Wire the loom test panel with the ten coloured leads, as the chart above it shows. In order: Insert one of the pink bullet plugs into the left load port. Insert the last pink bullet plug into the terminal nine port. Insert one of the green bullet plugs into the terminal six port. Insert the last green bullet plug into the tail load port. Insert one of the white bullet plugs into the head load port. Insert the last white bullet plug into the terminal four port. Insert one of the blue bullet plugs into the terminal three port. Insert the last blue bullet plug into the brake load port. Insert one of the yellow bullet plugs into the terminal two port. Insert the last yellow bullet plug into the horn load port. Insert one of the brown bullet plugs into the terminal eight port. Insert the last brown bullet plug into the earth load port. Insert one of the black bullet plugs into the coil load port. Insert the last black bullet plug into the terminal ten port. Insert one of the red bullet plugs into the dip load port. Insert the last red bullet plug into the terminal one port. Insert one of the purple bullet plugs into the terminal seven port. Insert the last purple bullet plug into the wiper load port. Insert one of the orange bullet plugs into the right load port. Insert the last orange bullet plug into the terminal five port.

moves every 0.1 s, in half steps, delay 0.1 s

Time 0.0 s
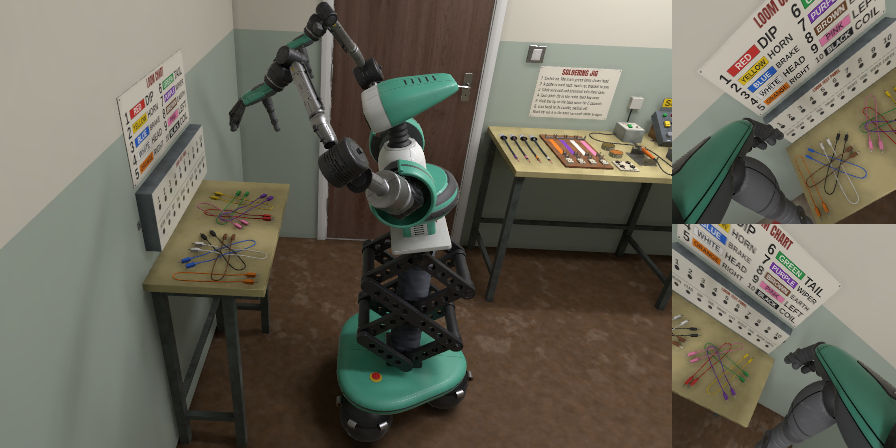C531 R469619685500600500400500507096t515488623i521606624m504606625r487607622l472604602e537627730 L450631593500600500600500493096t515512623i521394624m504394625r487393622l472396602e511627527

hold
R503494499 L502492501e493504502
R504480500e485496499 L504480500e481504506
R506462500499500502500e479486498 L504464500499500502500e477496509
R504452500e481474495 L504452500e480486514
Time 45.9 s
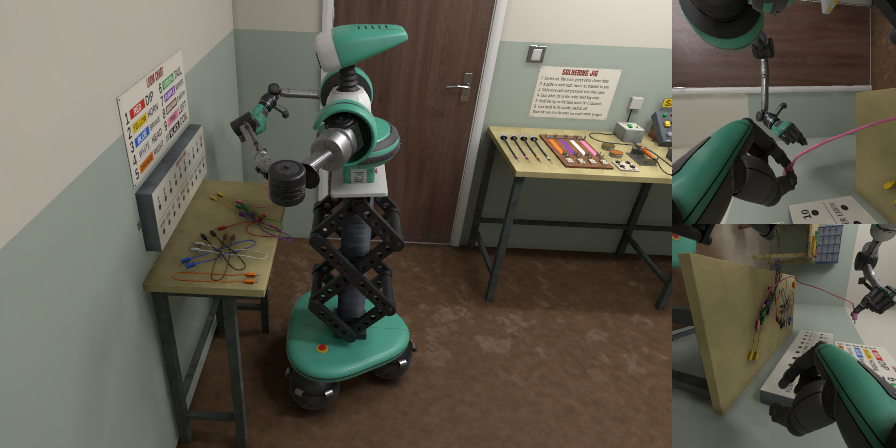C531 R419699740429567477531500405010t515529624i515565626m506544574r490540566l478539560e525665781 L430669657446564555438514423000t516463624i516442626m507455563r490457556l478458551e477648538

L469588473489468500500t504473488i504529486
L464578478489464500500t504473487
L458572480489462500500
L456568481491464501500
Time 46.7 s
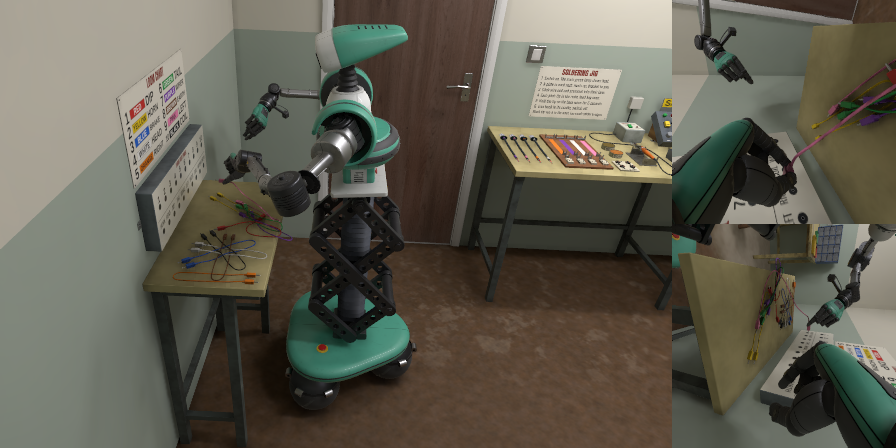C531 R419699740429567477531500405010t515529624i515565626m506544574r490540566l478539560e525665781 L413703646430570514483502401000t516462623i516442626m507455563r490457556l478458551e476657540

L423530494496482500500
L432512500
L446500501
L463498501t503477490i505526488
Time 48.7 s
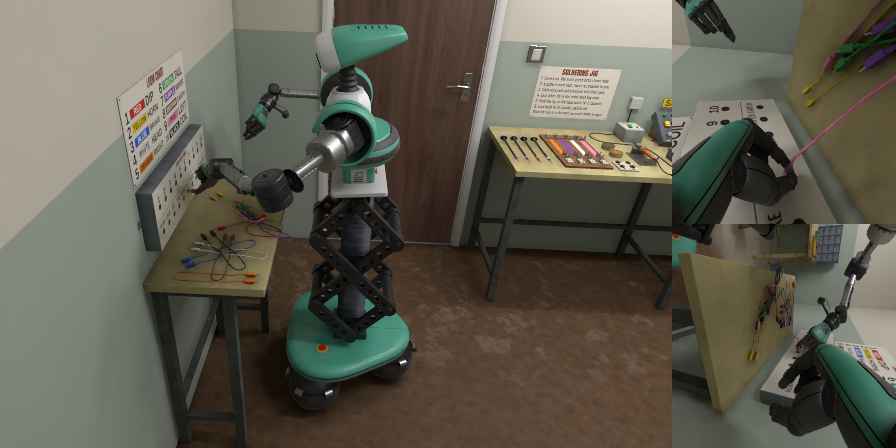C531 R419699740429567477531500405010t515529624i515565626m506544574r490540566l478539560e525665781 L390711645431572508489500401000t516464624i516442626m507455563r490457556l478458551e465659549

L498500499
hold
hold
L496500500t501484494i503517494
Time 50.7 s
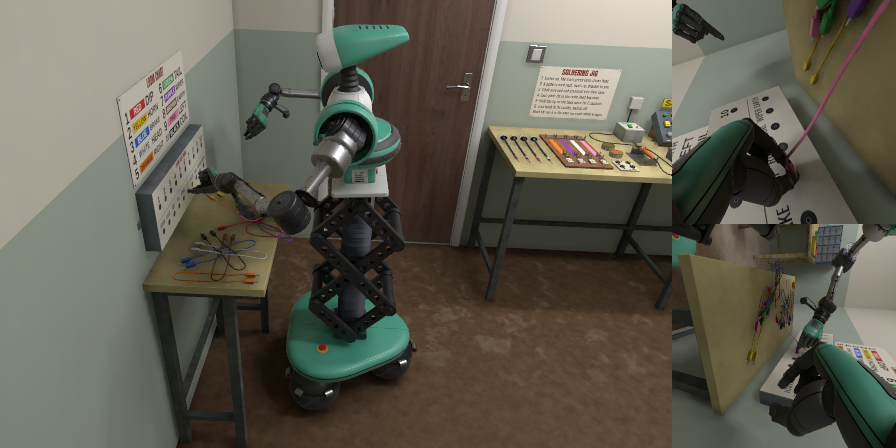C531 R420699740429567477531500405010t515529624i515565626m506544574r490540566l478539560e525665781 L386711645408540507492500400000t516462623i516442626m507455563r490457556l478458551e475676550

hold
hold
L482500495t501486495i502517494
L491500496t501500500i500501500
L497500497t500501500i500499500
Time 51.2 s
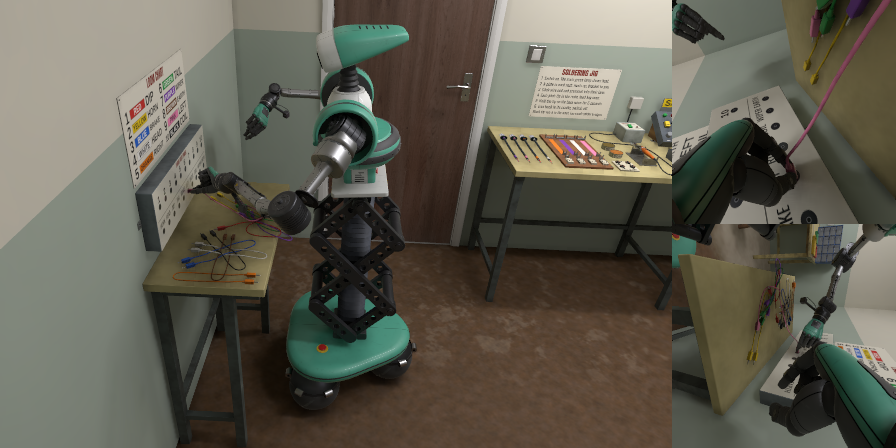C531 R419699740429567477531500405010t515529624i515565626m506544574r490540566l478539560e525665781 L386711645408539507492500400000t516463623i516442626m507455563r490457556l478458551e476676550

L506498496t500502500i500499500
L525490497t500502500i500499499
L546478498t500503500i500499499
L569470505501502498500t499506500i499496498m500501504r500502504l501502503
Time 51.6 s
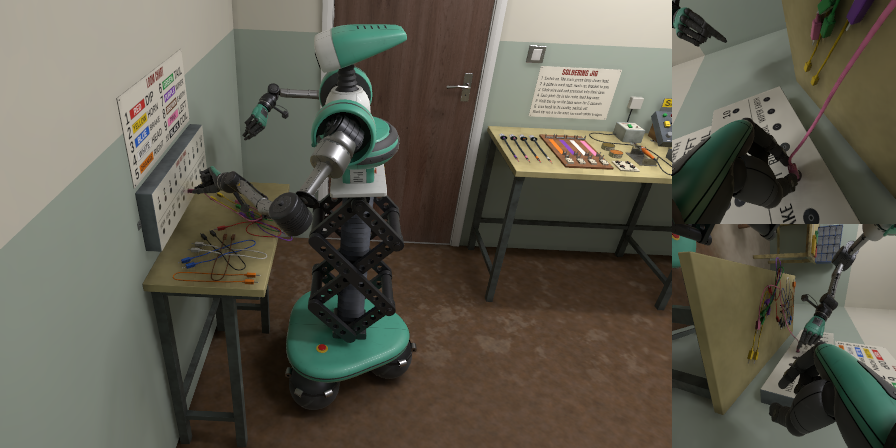C531 R418699740429567477531500405010t515529624i515565626m506544574r490540566l478539560e525665781 L389710644408539506493500400003t516465624i516438626m507455563r490457556l478458551e478676549

L581470512500506496500r500501504l500501503
L577486534497514490500i499497500m500501508r500502507l500502504
L565510553496520483500t500502501m500500505r500500504l501503504
L547528567497524480500m500500504r500500504l501502504
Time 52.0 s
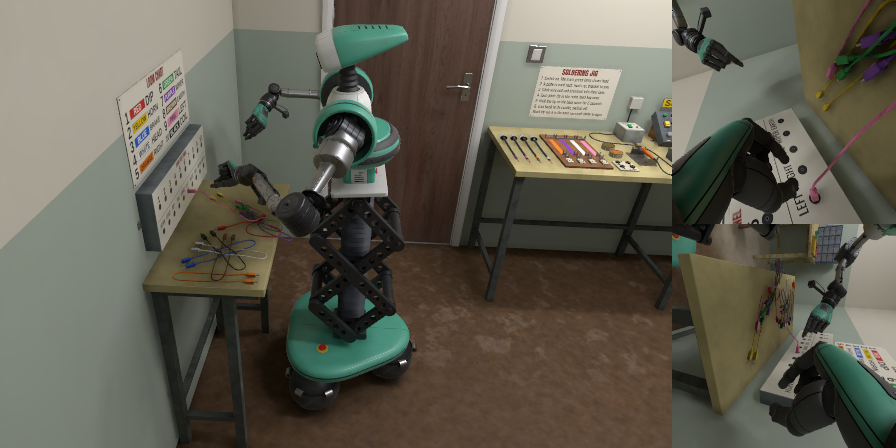C531 R419699740429567477531500405010t515529624i515565626m506544574r490540566l478539560e525665781 L406706649411544512486499401010t515470624i515434625m507457569r490459561l478460554e482674544

L533538570496526477500m500500502r500500502l501501503
L526544572494526476500m500500502r500500502
L524546571493526478500m500500502l501500502
L522556566494524481500m500500502r500500501
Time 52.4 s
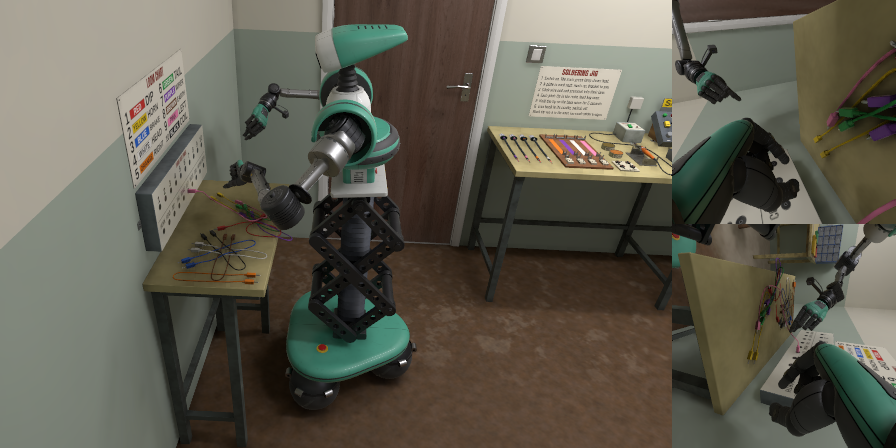C531 R419699740429567477531500405010t515529624i515565626m506544574r490540566l478539560e525665781 L413715665423558526468499405011t515471625i515435626m507457572r490459564l479461558e472672551

L518564558494522483500m499500502r500501501
L513564539495516490500
L507556522498508495500r500501501
L503544508
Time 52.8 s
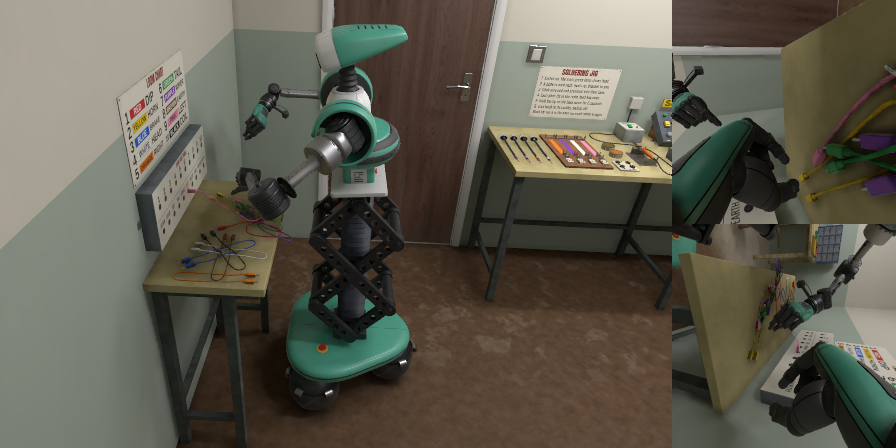C531 R419699740429567477531500405010t515529624i515565626m506544574r490540566l478539560e525665781 L417728676433566533455499411011t515471625i515435626m506457574r490459565l479461559e461672561

L502532501499502497500
L501516498
L500504500500500500500
L500500500
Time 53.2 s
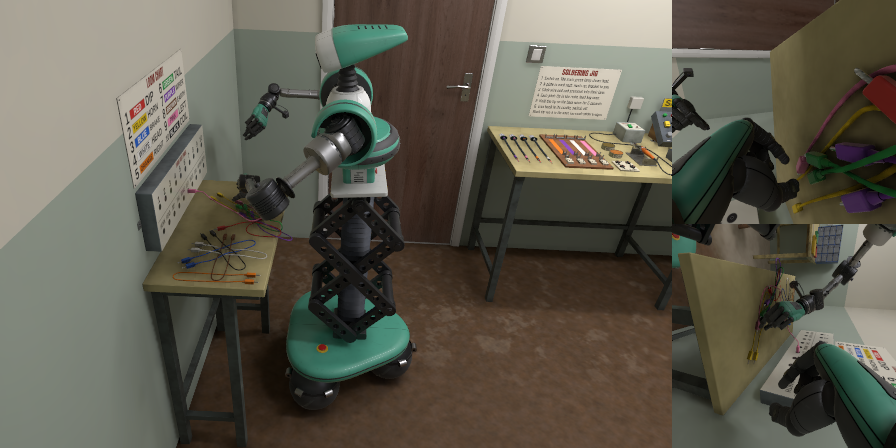C531 R419699740429567477531500405010t515529624i515565626m506544574r490540566l478539560e525665781 L418734677434567534454499411011t515471625i515435626m506457574r490460566l479461559e460673563

hold
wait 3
L503498499
hold
hold
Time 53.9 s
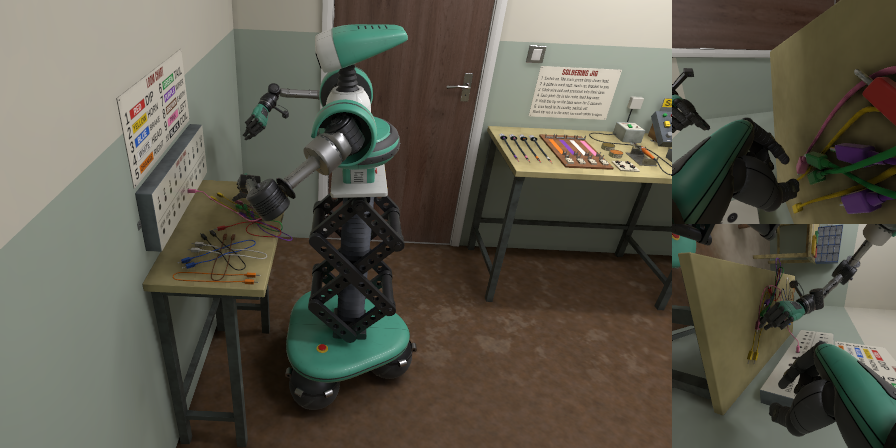C531 R419699740429567477531500405010t515529624i515565626m506544574r490540566l478539560e525665781 L418734677434567534454500411011t515471625i515435626m506457574r490460566l479461559e461674563

L500500500
hold
L511502494500504500500t500497499i500503499
L532508482500508500500t501487497i502512497m500500498r500500498l500499499
L535514481500510500500t500496499i500503499m501500500r501500500l500499500
L521520489t501489497i501511497m500500499r500500498l500499499
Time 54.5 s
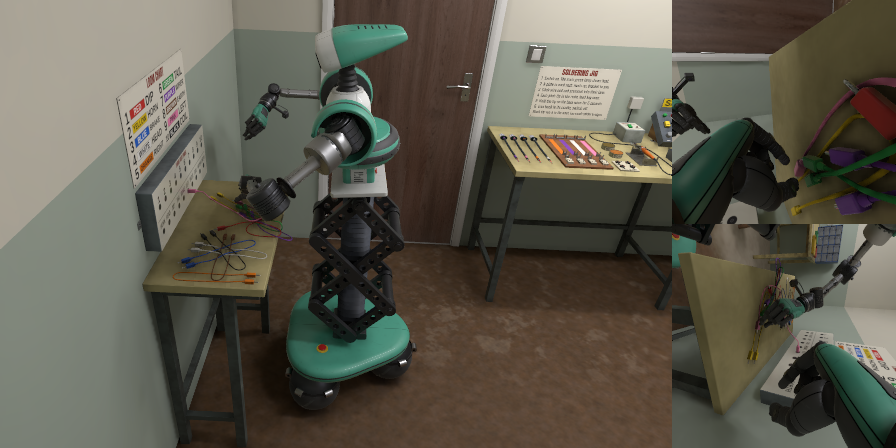C531 R419699740429567477531500405010t515529624i515565626m506544574r490540566l478539560e525665781 L421735675435567536452499413005t515468624i516438625m506457574r490460566l479461559e461673561

L505518498t499505502i498496502m500500501r500500501l500500501
L499518502t500497499i500503499r499500500l500501500
L499514502t499507502i499493502m500500501r500500501l500501501
L500508500r500500501
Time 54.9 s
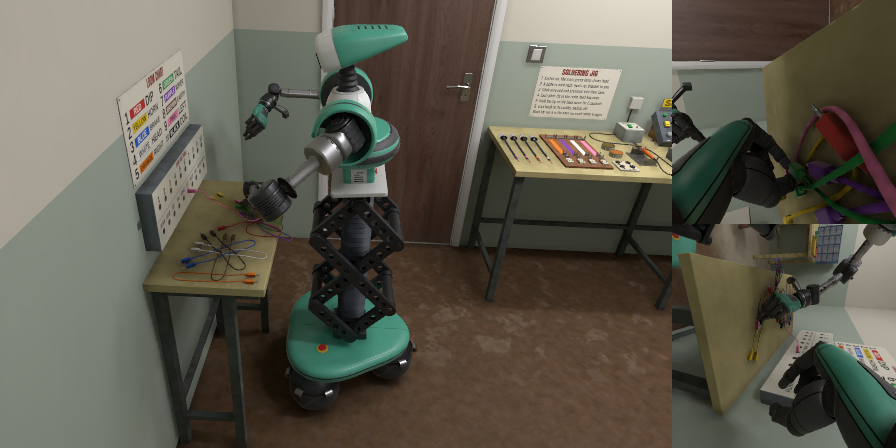C531 R419699740429567477531500405010t515529624i515565626m506544574r490540566l478539560e525665781 L423739674436567537449499414000t515464623i516442625m506457574r490460565l479461559e462673561

Lt501511502i499489502
L499504497t501518501i499482501
Lt501520500i499480500
Lt502517500i500483500
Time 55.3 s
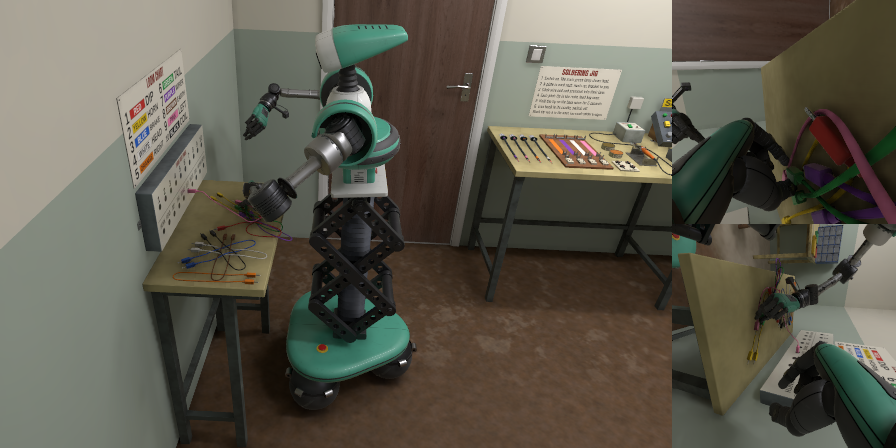C531 R419699740429567477531500405010t515529624i515565626m506544574r490540566l478539560e525665781 L424739674436567538449500414011t514472624i515434625m506457574r490460566l478461560e462673561

Lt502512499i500489499
Lt503507500i500495500
Lt503503500i500499500
L499502497t503500501i500502501
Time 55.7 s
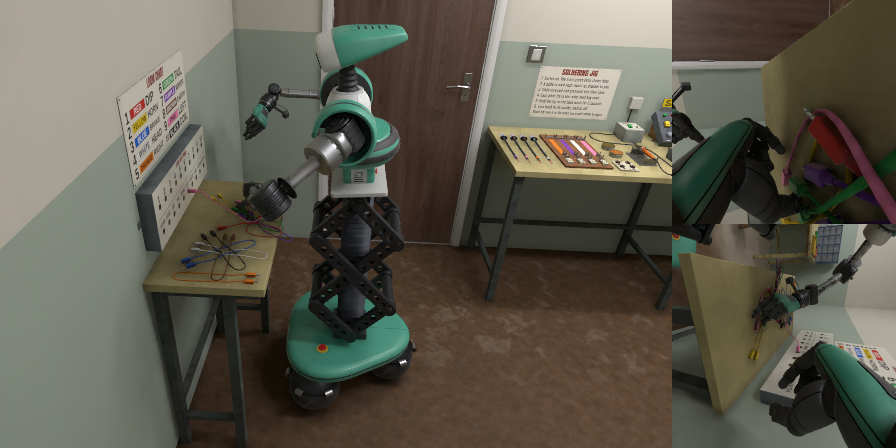C531 R419699740429567477531500405010t515529624i515565626m506544574r490540566l478539560e525665781 L423740674436567538449500414035t514487624i515418625m506457574r490460566l478461560e462673561

Lt504499501i501504501
L498504495t504497500i501505500
Lt504496500i501506500
Lt504496501i501506500
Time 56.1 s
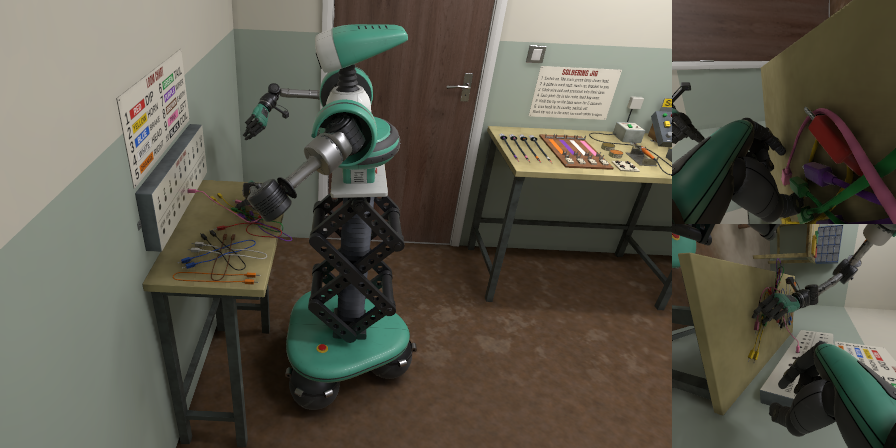C531 R419699740429567477531500405010t515529624i515565626m506544574r490540566l478539560e525665781 L423739674436567538449500414033t514486624i515420626m506457574r490460566l478461560e462673561

Lt504495501i501506500
Lt504494501i501506500
L501500498t501496500i500505500
L500494500t501491500i500506500
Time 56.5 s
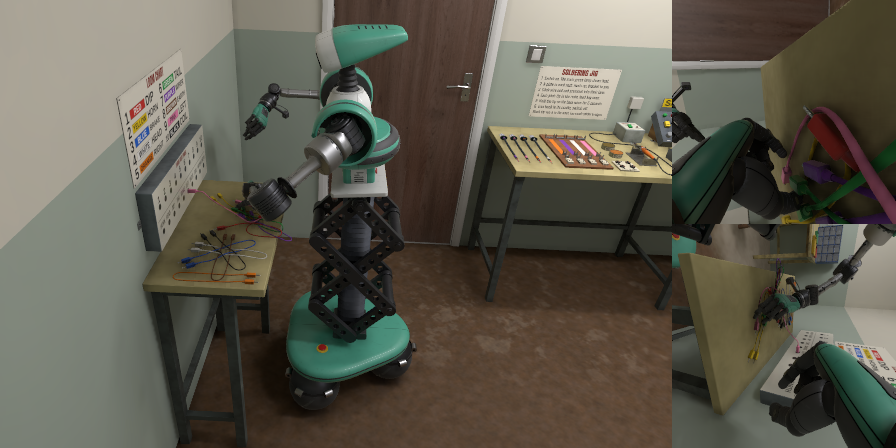C531 R419699740429567477531500405010t515529624i515565626m506544574r490540566l478539560e525665781 L423739673436567538449499414028t514484625i515425626m506457574r490460566l478461560e462672561

L497484503t501488500i500505500
L488474508t501494500i500506500
L483474511t500494500i500505500
L481484512t500493498i500508498r500500499
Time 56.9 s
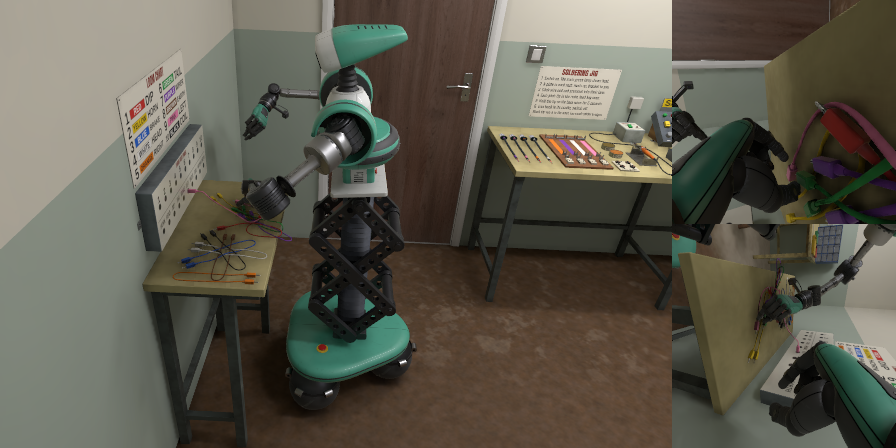C531 R419699740429567477531500405010t515529624i515565626m506544574r490540566l478539560e525665781 L422736674436567537449499414015t515474625i515431626m506457574r490460566l478461560e460671561

L484494509t500498500i500502500r500499500
Lr500499500
L498498499r500500501
hold
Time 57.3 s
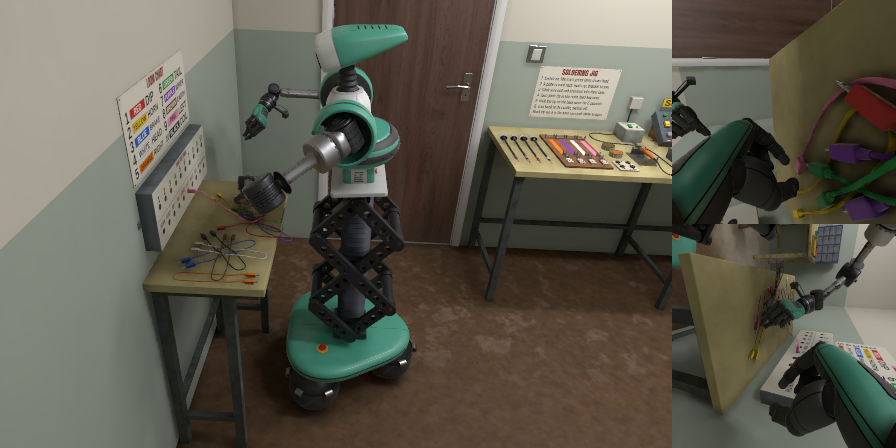C531 R419699740429567477531500405010t515529624i515565626m506544574r490540566l478539560e525665781 L419734676436567537449499414009t515471625i515435625m506457574r490459566l478461560e458668563

hold
hold
L504512506500492500500
L506522507500484500500
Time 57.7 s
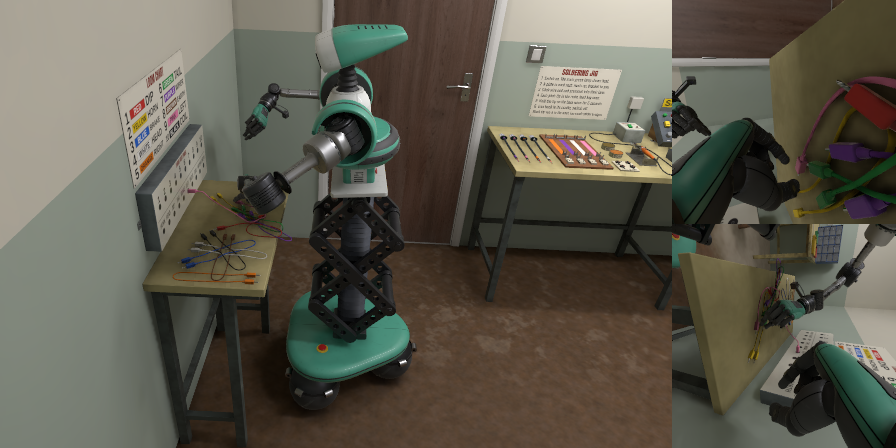C531 R419699740429567477531500405010t515529624i515565626m506544574r490540566l478539560e525665781 L419734676436567537450499414011t515472625i515435626m506457574r490460567l478461560e458668563

L503524503
L500518500
L500514500
L500510500
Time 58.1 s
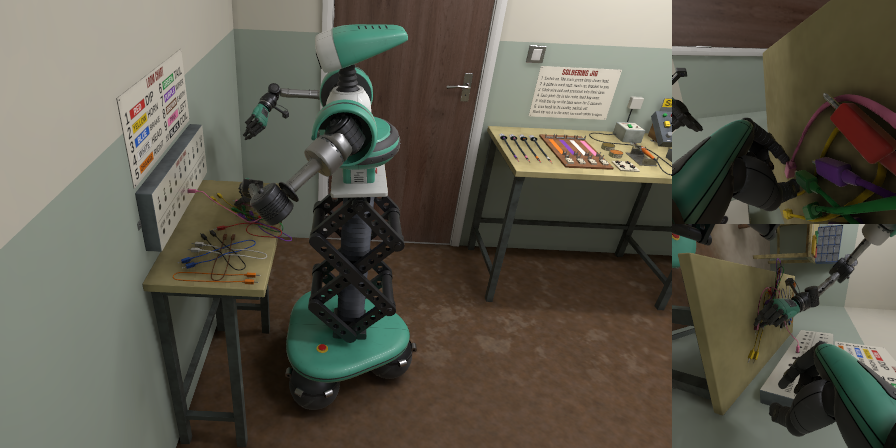C531 R419699740429567477531500405010t515529624i515565626m506544574r490540566l478539560e525665781 L419739676433567533456499410011t515472625i515435626m506457574r490460567l478461560e463677564

L500506500500498500500
Lt500499499
hold
Lt500495500i500503500
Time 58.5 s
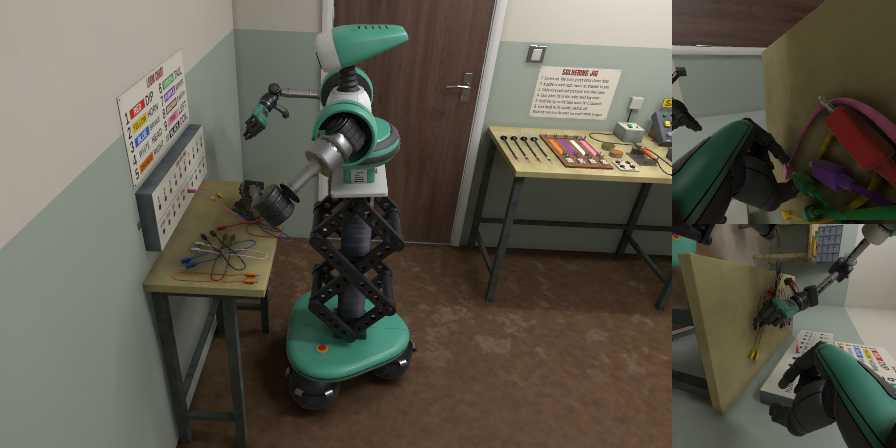C531 R419699740429567477531500405010t515529624i515565626m506544574r490540566l478539560e525665781 L419739677433567532456500410010t515471625i515435626m506457574r490460567l478461560e464678564

Lt500495500i500505500
hold
Lt501495500i501507500
Lt500495500i501508500
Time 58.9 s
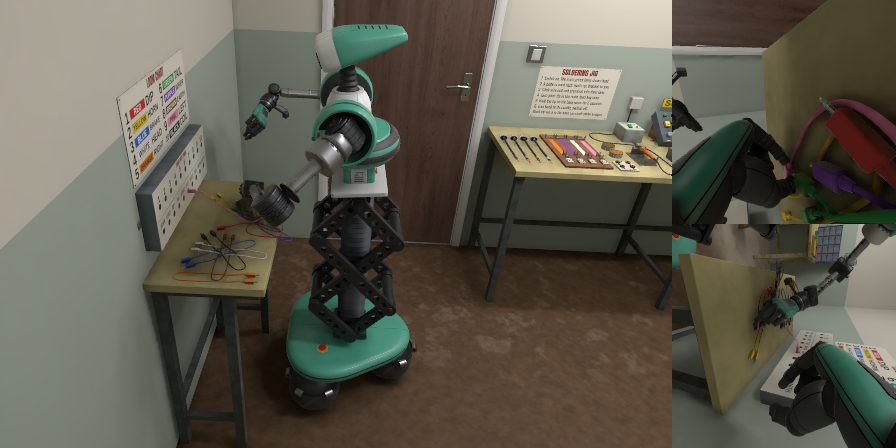C531 R419699740429567477531500405010t515529624i515565626m506544574r490540566l478539560e525665781 L420739677433567533456500410004t515467624i515437626m506457574r490460567l478461560e464679564

Li501508499
Li501509499
Lt501490497i503515495m500500499r500500498l500499499
Lt503479492i505525490m500500497r500500497l501500497
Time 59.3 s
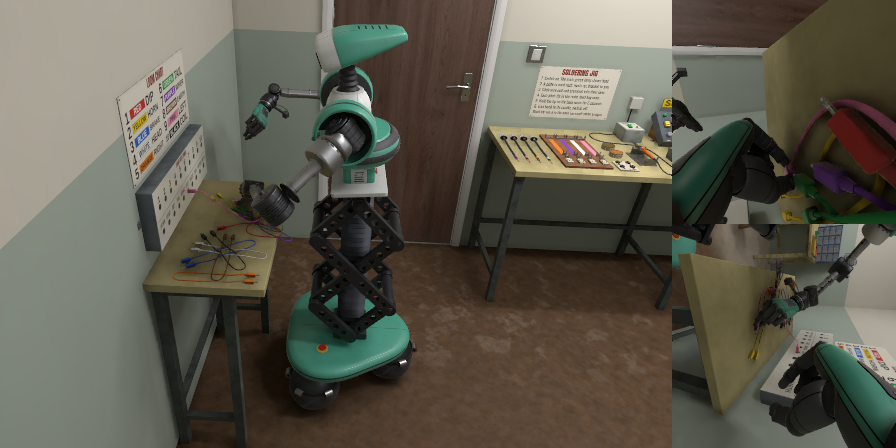C531 R419699740429567477531500405010t515529624i515565626m506544574r490540566l478539560e525665781 L420739677433567533456500410001t515464625i515440627m506457574r490460567l478461560e464679564

Lt504471487i507532484
Li506530485m500500497r500500497l501499497
Lt503471487i506532485m500500497r500500497l501499497
Lm500500497
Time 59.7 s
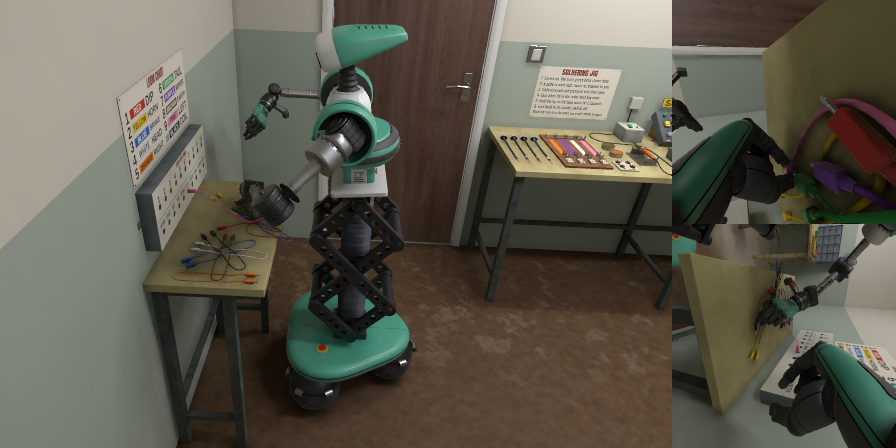C531 R419699740429567477531500405010t515529624i515565626m506544574r490540566l478539560e525665781 L420739677433567533456500410000t515462624i516442627m506457571r490460563l479461556e464679564

Lm500500497r500500497l500500498
hold
Lt504472487i506532484m500500497r500499497l500500498
hold
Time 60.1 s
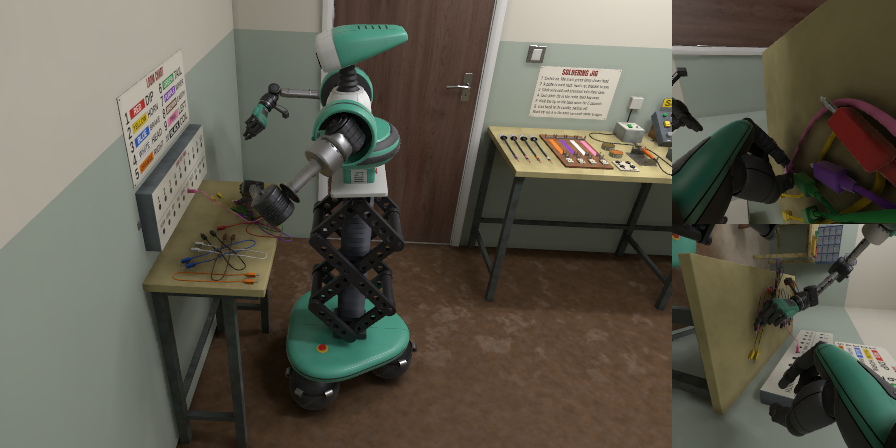C531 R419699740429567477531500405010t515529624i515565626m506544574r490540566l478539560e525665781 L420739677433567533456500410000t515462624i516442627m506456566r490459559l479460553e464679564

L500504496
L500494496m500500497r500499498l500499499
L499480497
L497454501t504475489i505529487m500499498l500499499
L497436501500498500500t503483494i503520492m500499499r499499499l500499499
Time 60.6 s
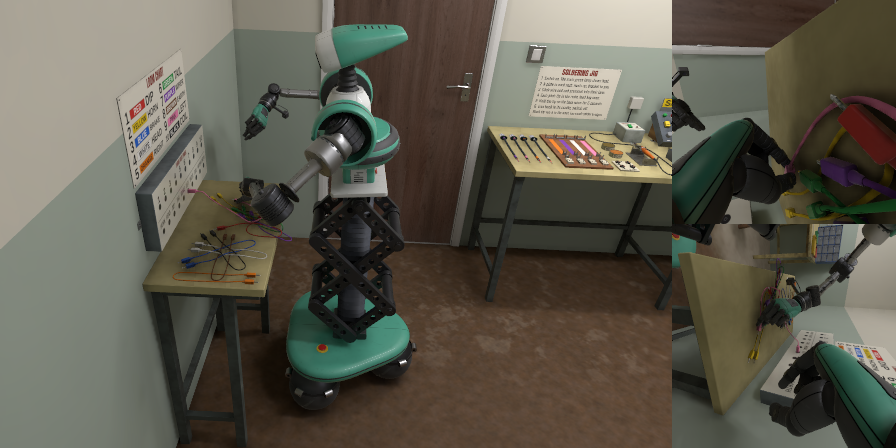C531 R419699740429567477531500405010t515529624i515565626m506544574r490540566l478539560e525665781 L419736676433567532456500410000t515462624i516442627m506456563r490458557l479459552e463678563

L493418506500492500500t503487495i502517494
L489408511500486500500t503486495
L479404516499480502500r500499499
L472408522499474502500i503516494
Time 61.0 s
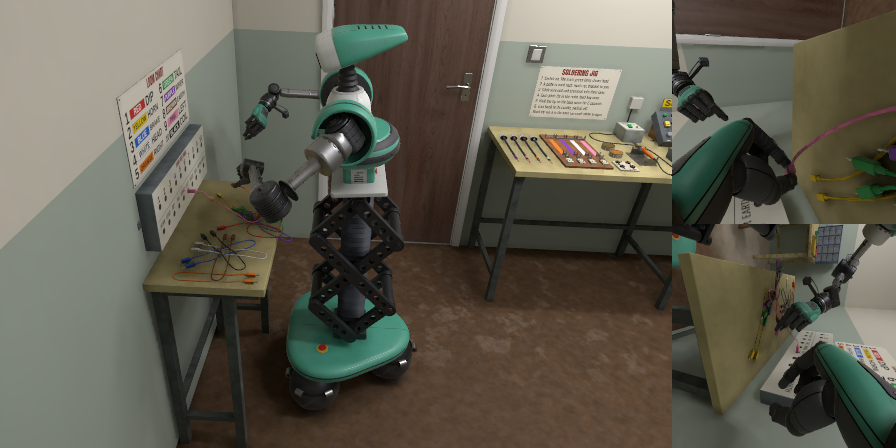C531 R419699740429567477531500405010t515529624i515565626m506544574r490540566l478539560e525665781 L417718678431567527463500407000t515464625i516442627m506455563r490458556l478458551e462674562

L467410524500468500500
L463410524502466501500t502483494i503518493
L454416525501470503500t502485495i502516494
L445428522499474502500e463478552
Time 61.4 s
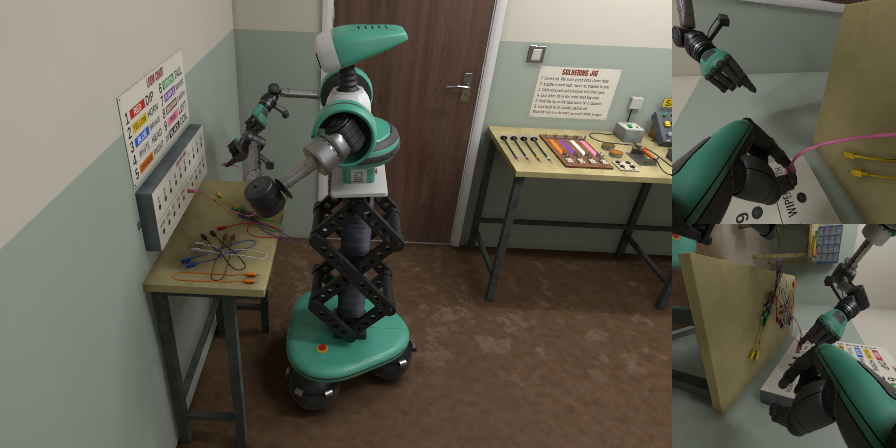C531 R419699740429567477531500405010t515529624i515565626m506544574r490540566l478539560e525665781 L409699682426567511485500401000t516464625i516442626m506455563r490457556l478458551e457675570

L439452513499482502500e470474540
L443474508499490502500
L455490504t502483494i503518494
L468496501t502485495i503516495
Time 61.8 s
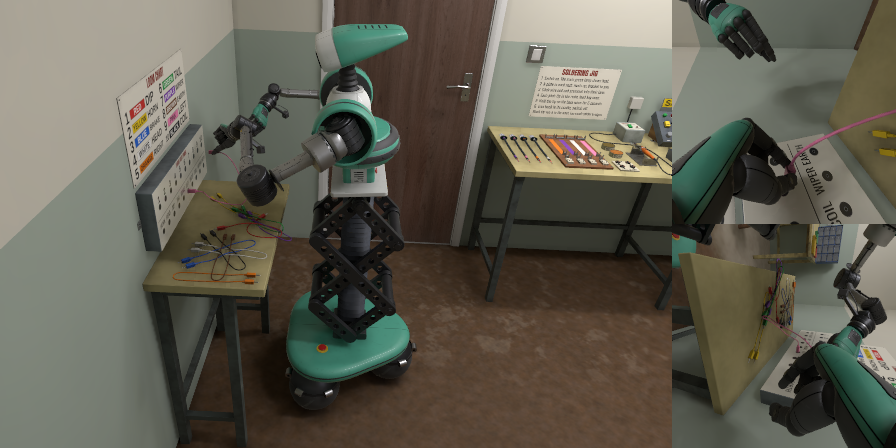C531 R419699740429567477531500405010t515529624i515565626m506544574r490540566l478539560e525664781 L397690685425566502497499400000t516464625i516442626m506455563r490457556l478458551e451671578

L483498500502500501500
Li503516494
hold
hold
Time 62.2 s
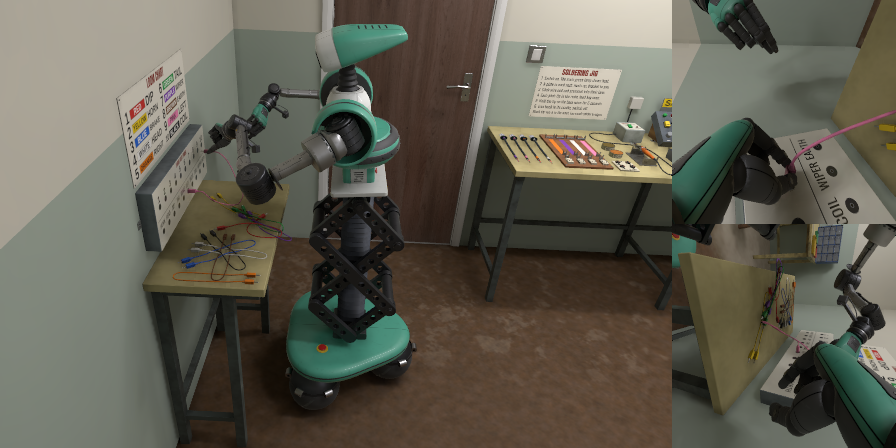C531 R419699740429567477531500405010t515529624i515565626m506544574r490540566l478539560e525664781 L394690685425566502497500400000t516464625i517442627m506455563r490457556l478458551e450670580

hold
hold
hold
hold
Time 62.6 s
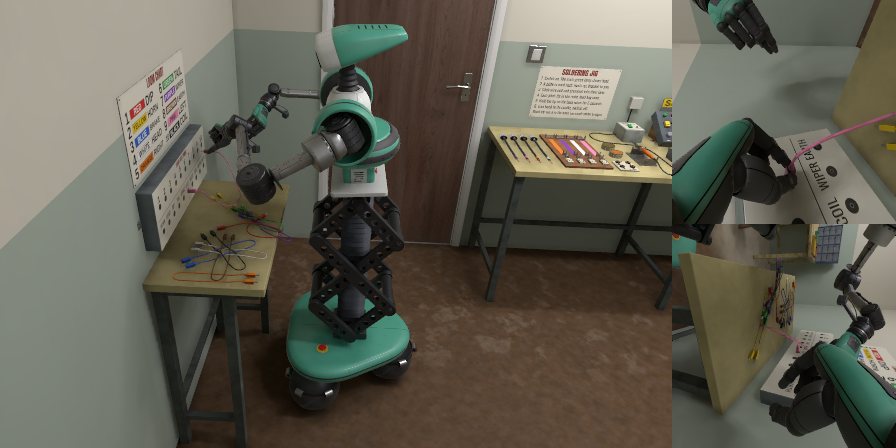C531 R419699740429567477531500405010t515529624i515565626m506544574r490540566l478539560e525664781 L394690685425566502497500400000t516464625i517442627m506455563r490457556l478458551e450670579

hold
hold
hold
hold
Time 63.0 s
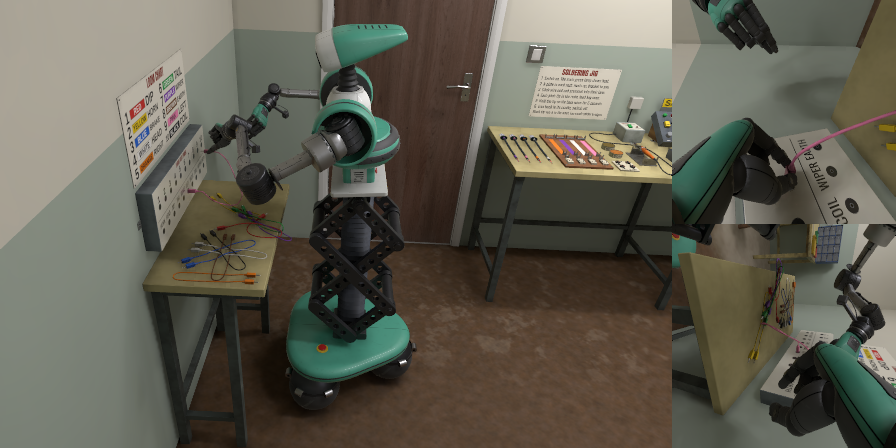C531 R419699740429567477531500405010t515529624i515565626m506544574r490540566l478539560e525664781 L394690685425566502497500400000t516464625i517442627m506455563r490457556l478458551e450670579

hold
L494496500499502497500
L487492499500504496500
L487494499t503484495
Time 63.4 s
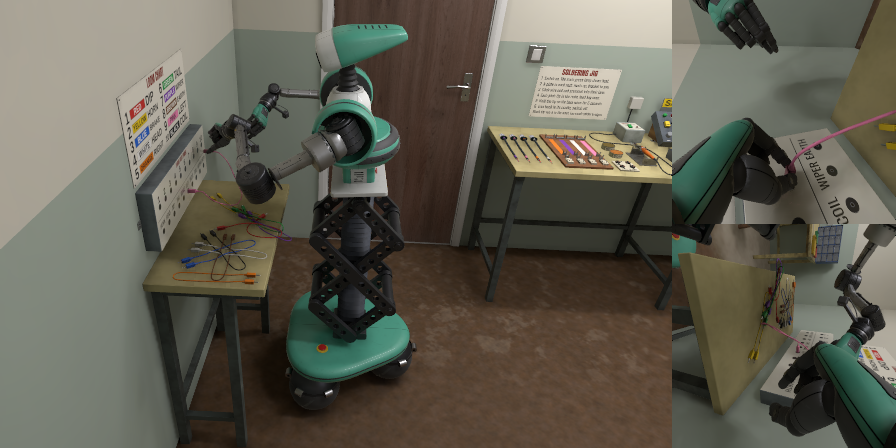C531 R419699740429567477531500405010t515529624i515565626m506544574r490540566l478539560e525664781 L393690685426567503496499400000t516464625i517442627m506455563r490457556l478458551e450669580

L489498500
L489498500
L491498501
L494498500
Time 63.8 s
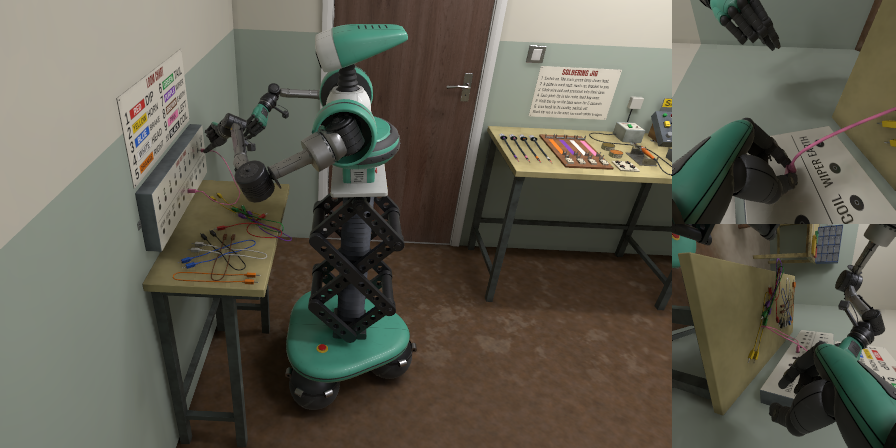C531 R419699740429567477531500405010t515529624i515565626m506544574r490540566l478539560e525664781 L391689685426568503495500400000t516463625i517442627m506455563r490457556l478458551e449668580

hold
Lt502483494i502518494
Lt503481492i503521492
Lt503478491i504523490
